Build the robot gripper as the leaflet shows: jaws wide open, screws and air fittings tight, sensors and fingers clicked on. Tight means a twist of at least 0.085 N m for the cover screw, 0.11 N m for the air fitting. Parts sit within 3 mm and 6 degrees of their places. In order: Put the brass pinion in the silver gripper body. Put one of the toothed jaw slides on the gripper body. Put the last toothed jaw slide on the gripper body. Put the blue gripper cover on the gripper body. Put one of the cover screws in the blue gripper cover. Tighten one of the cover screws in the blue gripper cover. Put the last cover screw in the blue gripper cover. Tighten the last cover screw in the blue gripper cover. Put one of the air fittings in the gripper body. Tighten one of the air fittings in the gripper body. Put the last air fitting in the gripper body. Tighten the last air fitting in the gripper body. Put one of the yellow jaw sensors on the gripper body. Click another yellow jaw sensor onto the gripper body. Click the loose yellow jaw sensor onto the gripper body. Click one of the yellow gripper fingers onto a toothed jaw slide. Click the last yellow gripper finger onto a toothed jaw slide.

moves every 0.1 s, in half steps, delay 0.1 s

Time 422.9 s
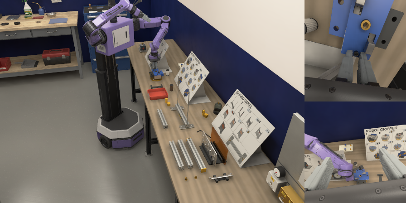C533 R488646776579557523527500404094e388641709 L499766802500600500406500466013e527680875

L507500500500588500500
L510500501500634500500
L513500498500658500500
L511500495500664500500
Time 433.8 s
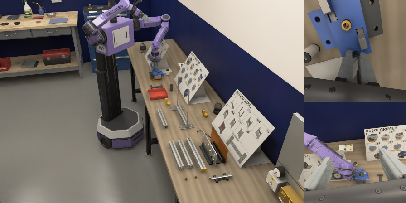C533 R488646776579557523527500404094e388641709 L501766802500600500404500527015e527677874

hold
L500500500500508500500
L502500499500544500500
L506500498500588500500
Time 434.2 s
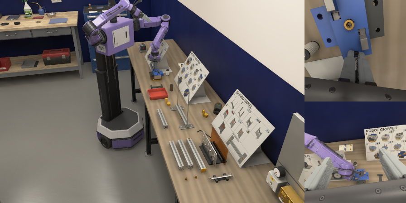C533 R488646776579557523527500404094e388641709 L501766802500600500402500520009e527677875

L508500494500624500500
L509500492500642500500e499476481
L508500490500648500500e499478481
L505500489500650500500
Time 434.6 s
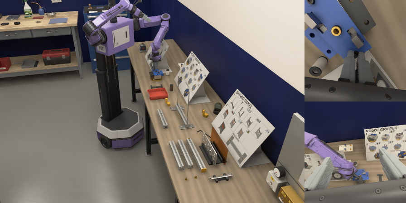C533 R488646776579557523527500404094e388641709 L502766802500600500420500559009e527674873

L504500488500652500500
L502500489500644500500
L502500492500608500500
hold
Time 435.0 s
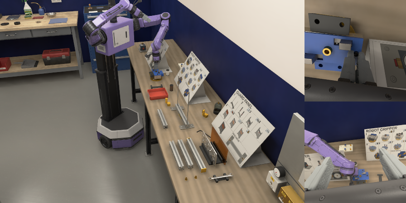C533 R488646776579557523527500404094e388641709 L502766800500600500496500600008e527670869

L501500497
hold
hold
hold
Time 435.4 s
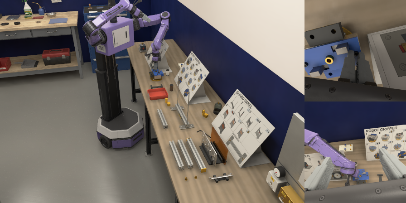C533 R488646776579557523527500404094e388641709 L502766800500600500522500597008e527669868

L500500500500502500510
L500500500500500500506
hold
hold
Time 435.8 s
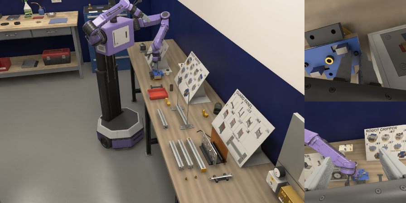C533 R488646776579557523527500404094e388641709 L502766800500600500523500597018e527668867

L500496500
L500472500
L500442500
L500410500
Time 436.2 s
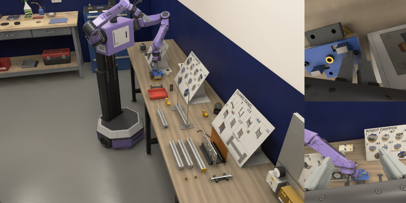C533 R488646776579557523527500404094e388641709 L502765800500600500523500597014e527668868

L500392500
L502380499
L503376498500498500500
L505374497498496501500
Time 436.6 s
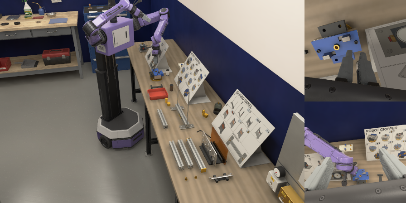C533 R488646776579557523527500404094e388641709 L503751799500600500523500597014e524661873

L508374494498494501500
L512374492498492501500
L518374491498488501500
L532372483497478499500
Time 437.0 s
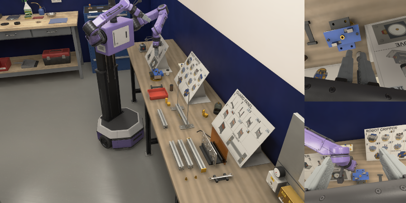C533 R488646776579557523527500404094e388641709 L504731799500600499520501598014e521654879

L548376475494466499504
L578408462490446499500
L603448453487430499500
L620484454487418499500e512514485
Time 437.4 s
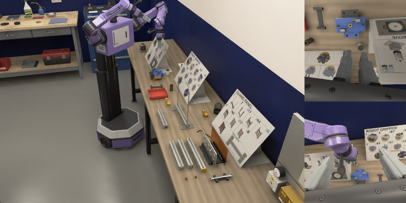C533 R488645776579557523527500404094e388641709 L512712795501600495500505600018e518649881

L628506461487412499504e514520481
L626516476488408501500
L622524488491408501500
L613528504494408502500
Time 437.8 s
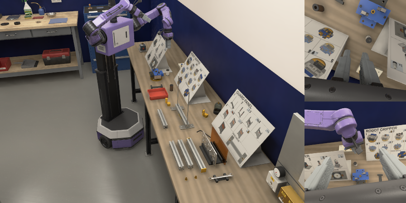C533 R488646776579557523527500404094e387641709 L529711789503599490461510592022e520651878

L605530517497408502503
L596532530498408504500
L589534539499408506500
L578534549500408507500
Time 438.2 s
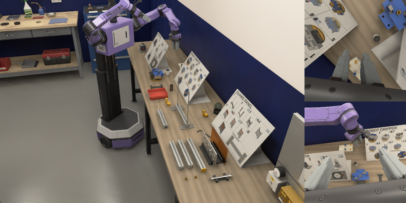C533 R488646776579557523527500404094e387641709 L547716792507599491419511557025e521654877

L568536558503408508504
L559536567506408508500
L550534572507408510500
L542534578508408512500
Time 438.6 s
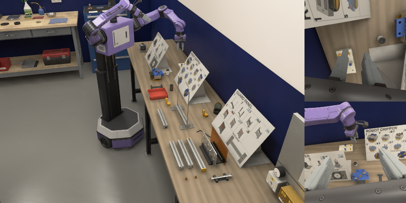C533 R488646776579557523527500404094e388641709 L558721800506600495401506512029e522657879

L534532580508408512503
L527532583511408512500
L520530588512410511500
L514528589513410513500
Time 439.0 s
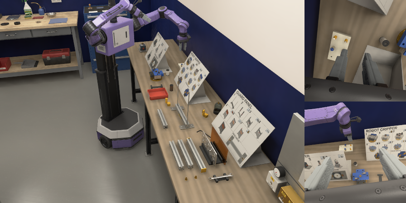C533 R488646776579557523527500404094e388641709 L563726813500600500407500463032e522660884

L508528588515410512500
L502538590516410513500
L500552587516412513503
L498574576513426513500
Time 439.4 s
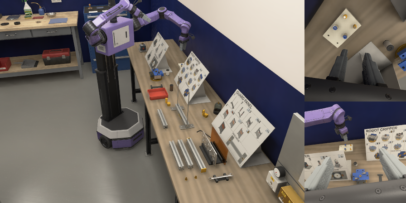C533 R488646776579557523527500404094e388641709 L565731827491599506435499424032e521663890

L498594562509440511500
L499604542506460508500
L498604526503474505500
L497602514502486503500
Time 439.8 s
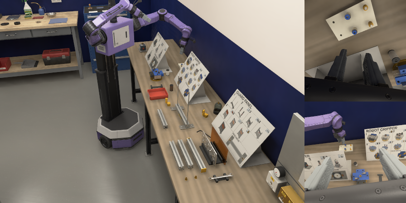C533 R488646776579557523527500404094e388641709 L564745836483598507462500408035e520668893

L498600508501492502500
L499592503
L501580502
L500554500
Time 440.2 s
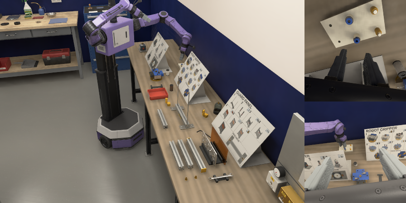C533 R488646776579557523527500404094e388641709 L564761837481598507466500406035e522673891

hold
hold
hold
hold
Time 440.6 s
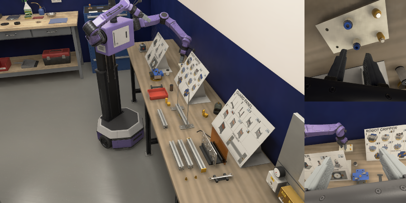C533 R488646776579557523527500404094e388641709 L564766837482598507466500406035e523675889

hold
L500516500
L500532500
L499542498
L499542498
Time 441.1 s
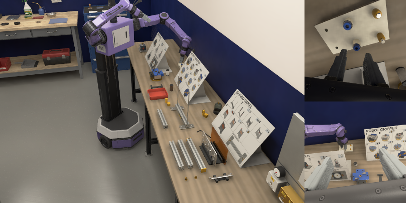C533 R488646776579557523527500404094e388641709 L564767837482598506466500406035e523676889

L500534500
L500528500
hold
hold
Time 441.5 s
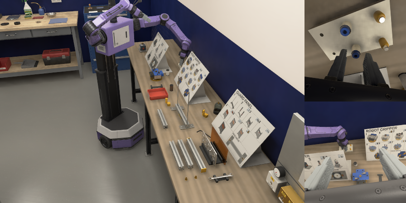C533 R488646776579557523527500404094e388641709 L564773837482598507466500406035e524678887

hold
hold
L500500500500500500464
hold
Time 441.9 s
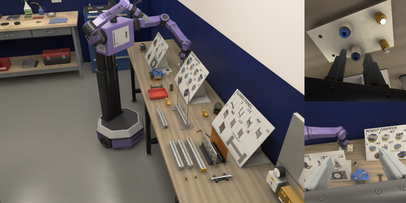C533 R488646776579557523527500404094e388641709 L564774837482598506466500406035e524679886

hold
hold
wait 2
L500472500
L500442500
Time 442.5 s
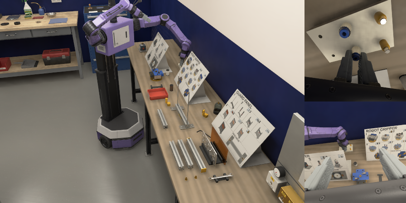C533 R488646776579557523527500404094e388641709 L564774837482598506466500406016e524679886

L500408500
L499390498500502500500
L499380496501502497500
L501376490
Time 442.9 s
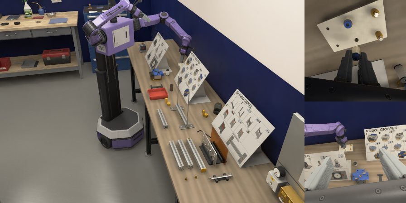C533 R488646776579557523527500404094e388641709 L564764837482598506466500406016e523675890

L502374484501504497500
L506372477498508497500
L511368455493514490500e496462493
L515366428492520484500e498458479
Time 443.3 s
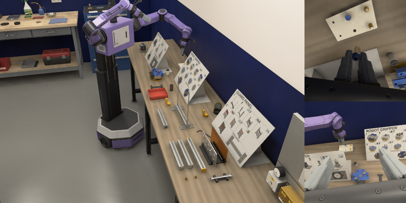C533 R488646776579557523527500404094e388641709 L565742834485599506464500407016e520669893

L507370402488526479500
L495378381487528477500
L468396372487530480500
L440416370490528485500
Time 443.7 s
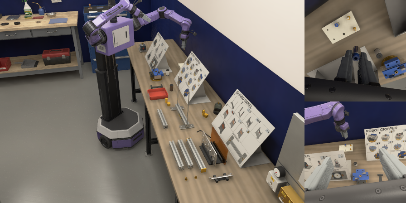C533 R488646776579557523527500404094e388641709 L566722820496600501452499412016e521662889

L405446378493522493500
L377476394498516501500
L354504417503510508500
L342526439507506514500
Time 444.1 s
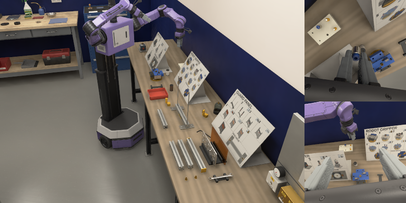C533 R488646776579557523527500404094e388641709 L552714801500600499442499419016e521656881

L334544464512500518500
L336558484515496519500
L352580498515494519500
L377600507514494517500
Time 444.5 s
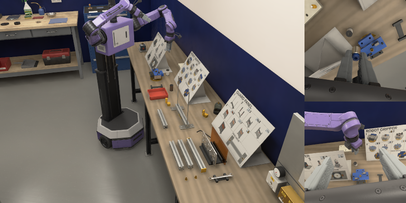C533 R488646776579557523527500404094e388641709 L531719795493600504441499419016e522655876

L412610508511496512500
L442610507508498509500
L467606505503498505500
L479602504
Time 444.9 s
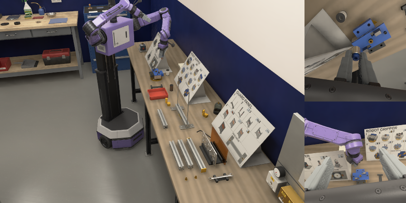C533 R488646776579557523527500404094e388641709 L514737795486598510443500418016e524660871

L487600502
L491598501
L496590501500500500500
L498578501
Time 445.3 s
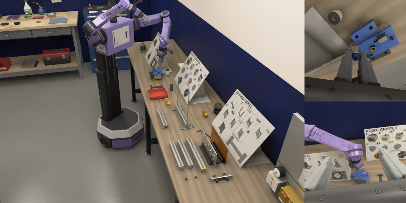C533 R488646776579557523527500404094e387641709 L512752796485598511443500418016e526666868

L500552500
L500528500
hold
hold
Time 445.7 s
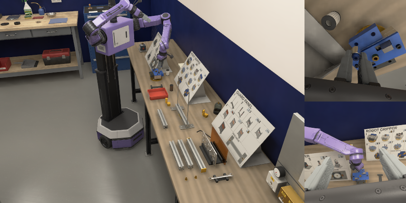C533 R488646776579557523527500404094e387641709 L512760796485598511443500418016e527671866

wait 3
L501502502
hold
L501504502
L500504500
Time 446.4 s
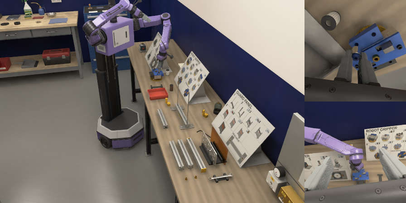C533 R488646776579557523527500404094e387641709 L512761796485598511443500418016e527671866

L500508500
L500510500
L500512500
L500512500
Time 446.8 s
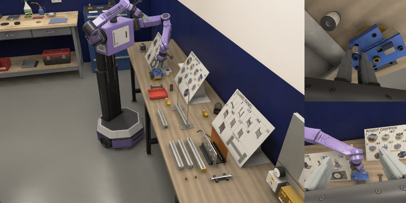C533 R488646776579557523527500404094e387641709 L512762796485598511443500418016e527672865

L500512500
L500512500
L500512500
L500512500
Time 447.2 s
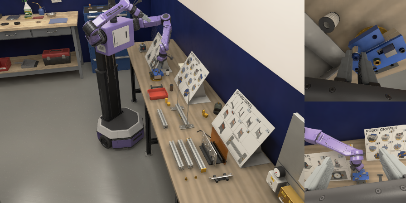C533 R488646776579557523527500404094e387641709 L512764796485598511443500418016e527672865

hold
hold
hold
hold
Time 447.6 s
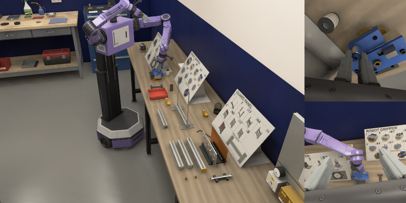C533 R488646776579557523527500404094e387641709 L512765796485598511443500418016e527673865

L500500500 B500500500
hold
hold
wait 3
L502500503500548500500
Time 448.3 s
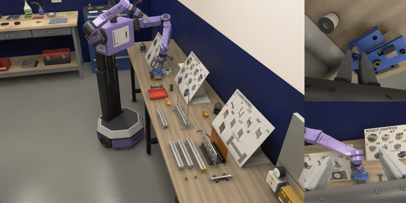C533 R488646776579557523527500404094e387641709 L512765796485598511443500418016e527673865

L505500504500598500500
L508500504500640500500
L509500503500656500500
L511500502500662500500
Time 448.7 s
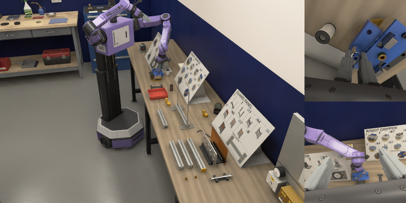C533 R488646776579557523527500404094e388641709 L512765796491598517412500453016e527671861

L512500499500664500500
L511500498500664500500
L511500495500664500500
L510500493500664500500
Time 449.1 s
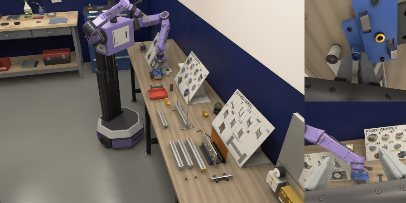C533 R488646776579557523527500404094e388641709 L514765797507598517407500538016e526665856

L507500493501664502500
L505500489501664502500
L503500491501664502500
L501500490500664500500
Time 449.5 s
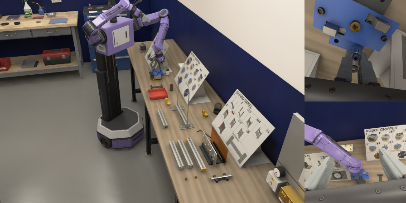C533 R488646776579557523527500404094e388641709 L515765795517598507459500591016e524660856

L499500491500656500500
L498500494502616499500
L498500497502562499510
L501500502501482502507
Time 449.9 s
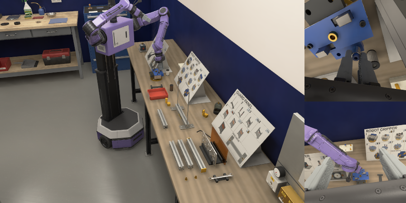C533 R488646776579557523527500404094e387641709 L515765794516598491544501590019e523656860

L502500506502414506500
L501502509501368509500
L499502510501346509500
L498502511499338510500
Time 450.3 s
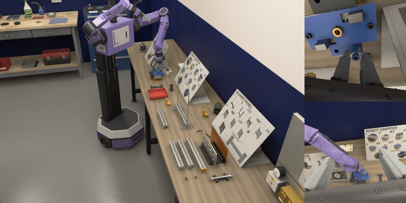C533 R488646776579557523527500404094e387641709 L516765795515599498505501600023e524657859

L495502511497336509500
L494500509494336509500
L491500508493336507500
L490500507492336506500
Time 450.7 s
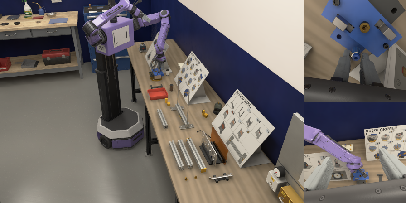C533 R488646776579557523527500404094e387641709 L515765796507599507427500568023e525662860

L489500502491336504500
L488502501491336501500
L489502498490334499500e506538534
L491502497491334497500
